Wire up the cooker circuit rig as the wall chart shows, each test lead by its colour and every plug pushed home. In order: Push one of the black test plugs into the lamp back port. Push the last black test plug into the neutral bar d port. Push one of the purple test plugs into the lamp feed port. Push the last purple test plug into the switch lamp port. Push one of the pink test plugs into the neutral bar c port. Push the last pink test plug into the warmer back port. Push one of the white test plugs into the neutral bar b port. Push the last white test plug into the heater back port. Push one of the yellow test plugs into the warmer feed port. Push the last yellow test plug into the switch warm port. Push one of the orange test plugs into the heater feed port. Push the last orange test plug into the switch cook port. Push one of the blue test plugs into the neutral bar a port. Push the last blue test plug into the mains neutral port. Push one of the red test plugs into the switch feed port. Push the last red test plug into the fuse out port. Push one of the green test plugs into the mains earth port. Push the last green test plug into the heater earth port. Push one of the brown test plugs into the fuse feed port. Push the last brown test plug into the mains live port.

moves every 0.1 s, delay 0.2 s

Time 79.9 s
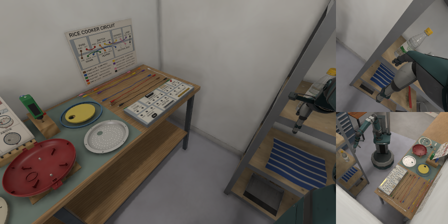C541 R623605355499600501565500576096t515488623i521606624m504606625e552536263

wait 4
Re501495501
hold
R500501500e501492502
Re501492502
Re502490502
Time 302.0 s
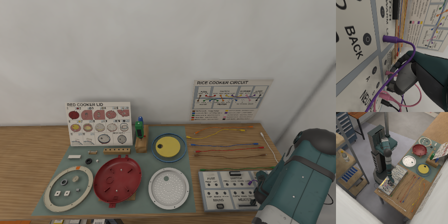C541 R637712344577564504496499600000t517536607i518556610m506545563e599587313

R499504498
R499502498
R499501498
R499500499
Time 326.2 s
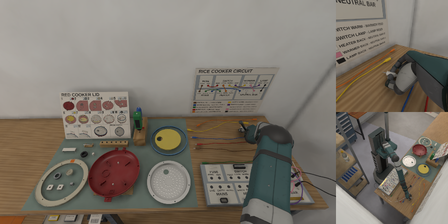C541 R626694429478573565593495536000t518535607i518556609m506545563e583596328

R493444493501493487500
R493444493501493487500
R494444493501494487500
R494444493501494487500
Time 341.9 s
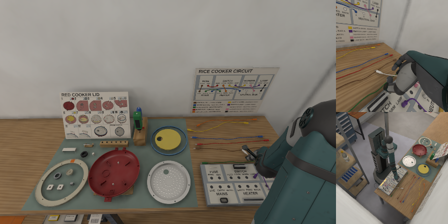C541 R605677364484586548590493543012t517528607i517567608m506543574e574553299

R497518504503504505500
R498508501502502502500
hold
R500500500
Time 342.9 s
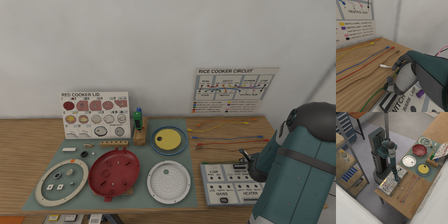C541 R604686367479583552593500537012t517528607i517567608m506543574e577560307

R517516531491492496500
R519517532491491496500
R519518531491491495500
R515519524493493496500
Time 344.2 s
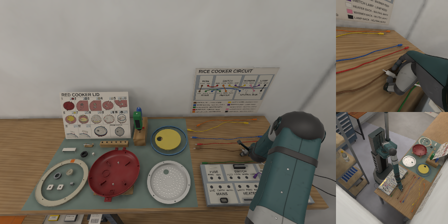C541 R615703386480593531584500554011t517529607i517566608m506543574e583576318

Ri501495500
Ri501495500
Rt501501500i501495500
Rt500502500i500495500
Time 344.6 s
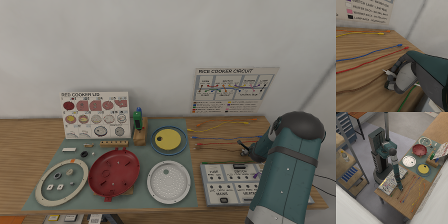C541 R615702386480593531584500554003t517533607i518559608m506543574e583576318

Rt500503500i500495500
Rt500500499i500499499
Rt500501498i500498498m500500498
Rm500500497
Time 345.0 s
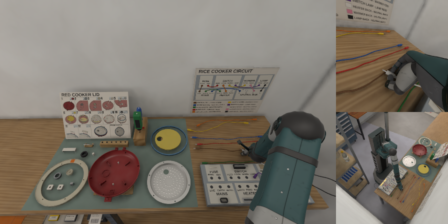C541 R615702386480593531584500554001t517534607i518556609m506543574e583576318

Rt501503499i501497499m500500497
Rm500500497
Rm500500497
R500500500501500500500
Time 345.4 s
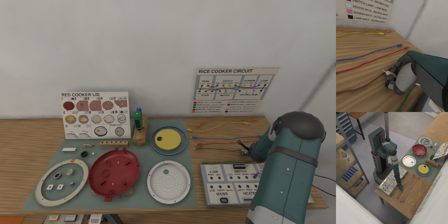C541 R615702386480593531584500554000t518534606i519555608m506544571e583576318

R500500500503503501500
R500501499505505503500
R500501499507508504500
R500501500510510505500
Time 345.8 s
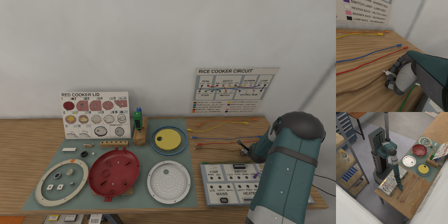C541 R615702386479591536586500551000t518534607i519555608m506544568e583577318

R500501500512511506500
R499501499513511506500
R499501499513510505500
R500502500513508504500
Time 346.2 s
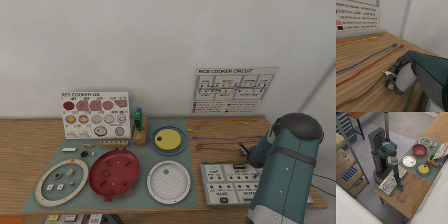C541 R615702387479582553593500537001t518534607i519555608m506544568e584579319

R500502500510506503500
R500501500507504502500
hold
R500501500501501501500
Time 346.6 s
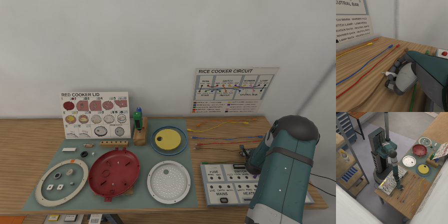C541 R615702387481573566596500528001t518534607i519555608m506544568e585582320

hold
R500500500
Rt500505498i500495497
Rt501511495i502489494
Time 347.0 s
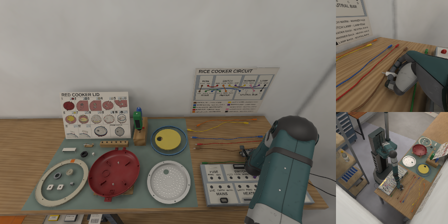C541 R615702387481572567596500527001t518534607i519555608m506544568e585582320

Rt502518490i504483489m500500499
Rt503522486i505480485m500500497
Rt502519489i504483488
Rt501514492i503486491m500500497
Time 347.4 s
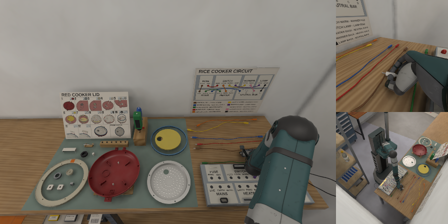C541 R615702387481572567596500527000t518534607i519555609m507544567e585582320

Rt501511495i502489494m500500497
hold
Rm500501498
Rt501513493i502488492
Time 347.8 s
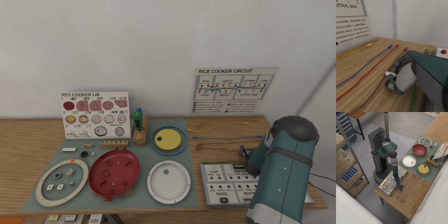C541 R615702387481572567596500527000t518534607i520555609m507544564e585582320

Rt501515491i502486490
Rt502517490i503484489m500501500
R499499500t502514493i503487492m500501499
R499493499499499498500t501511494i502490493
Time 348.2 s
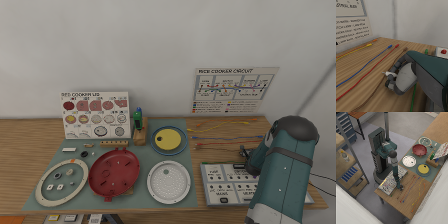C541 R615702387481572567596500527001t518534607i519555609m507545562e585582320

R499486496498497496500
R499485491496494492500m500500501
R499488487494492488500
R498491485493490486500
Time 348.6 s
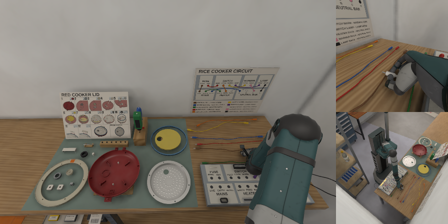C541 R615698385482575564595495532001t518534607i519555609m507545562e584578318

R497491484492490485500
R497491484492490485500
R497491484492490486500
R497491485492490486500
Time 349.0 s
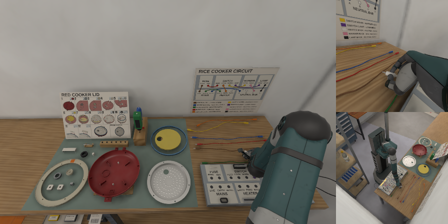C541 R615695378491584553586480546001t518534607i519555609m507545563e584573315

R497491485492490485500
R497492484492490485500
R497491484492490485500
R497492484492490486500
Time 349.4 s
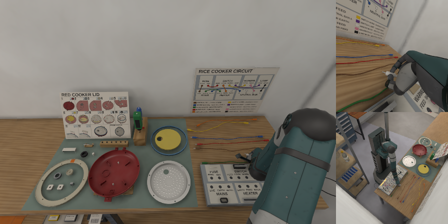C541 R614691371503591542573469561001t518534607i519555609m507545563e582568311

R497492486492490486500
R497494488493492489500
R498495491495494492500
R499497495497497496500
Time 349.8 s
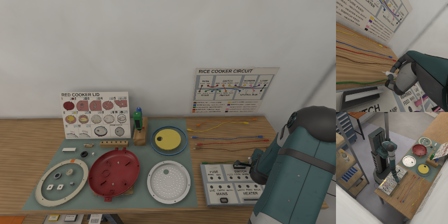C541 R613688365516593533557464574001t518534607i519555609m507545563e581563308

R500499498
R500500500500500500500
hold
hold
R500496500e500497500
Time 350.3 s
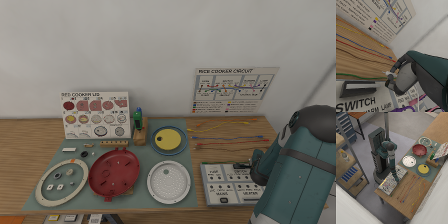C541 R613687363518593531554464576001t518534607i519555609m507545563e580563307

R500490500e500490500
R500483500e500483500
R500477500e499478499
R500473500e498475497
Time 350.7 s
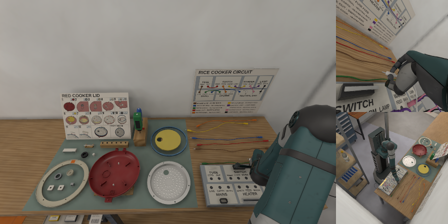C541 R613687363518593531554464576001t518534607i519555609m507545563e580562307

R500474500e498475497
R500478500e500478499
R500479500e500479500
R500479500e500479500
